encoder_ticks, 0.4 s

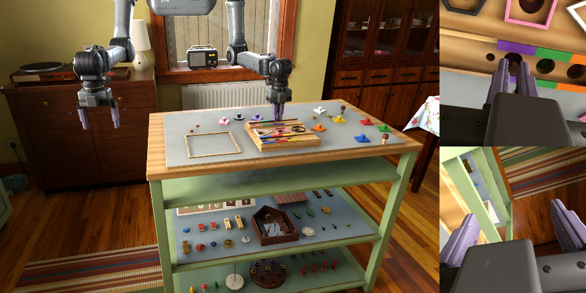R joints 30 2 3 69 0 -98 -3, 596 -277 146, 0 0 -100, 0 -100 0, 94. L joints -1 0 20 97 6 -96 -19, 399 392 71, 0 0 -100, 12 -99 0, 13. Torso joints 649. Base. Camera 1576 74 542, -89 5 -45, 6 100 -1
2386,2066,2080,2828,2044,930,2016,94,2034,2052,2278,3153,2114,954,1833,13,649,0,0,2048

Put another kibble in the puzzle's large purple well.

2386,2065,2080,2828,2044,930,2016,94,2036,2049,2280,3115,2113,990,1833,28,649,0,0,2048
